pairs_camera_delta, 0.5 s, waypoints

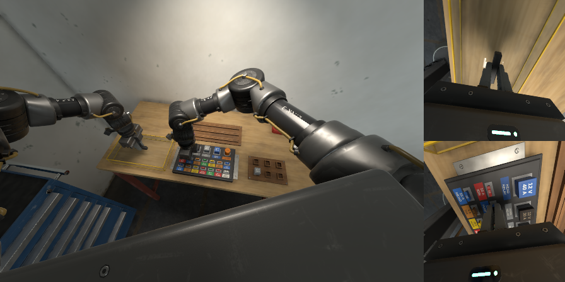R -110 80 716, -1 55 83, 16 -82 55, 4. L -371 29 730, 0 56 83, 16 -82 55, 13. Base. Head -14 56. Camera 657, 0 -56 -83

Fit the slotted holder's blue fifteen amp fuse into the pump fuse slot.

R: position x=+1 y=+8 z=+10 rotation rx=+0.1 ry=+0.6 rz=+0.1 grip=-4 | L: position x=+1 y=-1 z=-1 rotation rx=+0.0 ry=+0.1 rz=-0.2 grip=-13 | base forward=+0 left=+0 turn_left=+0.0
